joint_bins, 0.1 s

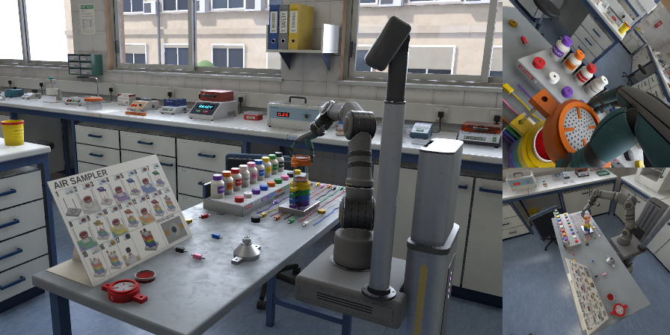R joints 71 11 18 85 29 65 -62, 386 -307 208, 0 2 -100, 100 0 0, 74, tips 13 -3 105, 18 84 105, 3 83 106. Torso joints 438. Base. Camera -348 1342 606, 49 -84 -24, -86 -51 1

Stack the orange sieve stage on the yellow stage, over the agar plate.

128 128 128 134 130 123 124 187 128 128 128 128 128 128 128 128 128 128 128 128 128
